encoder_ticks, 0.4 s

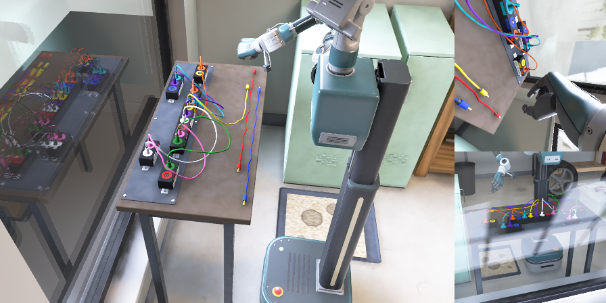R joints 51 110 -76 129 22 -53 37, 370 -524 168, 3 -69 -72, 100 8 -4, 9, tips 15 30 125, 15 64 126, 7 44 74, -10 40 66, -21 39 60. Torso joints 740. Base. Camera 196 1061 1120, 12 -72 -69, -99 -16 0
2626,3296,1183,3512,2304,1450,2466,9,15,30,125,15,64,126,7,44,74,-10,40,66,-21,39,60,740,0,0,2048

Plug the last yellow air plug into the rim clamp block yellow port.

2612,3193,968,3444,1936,1424,2731,9,15,29,125,15,64,126,7,44,73,-10,40,66,-21,39,60,742,0,0,2048
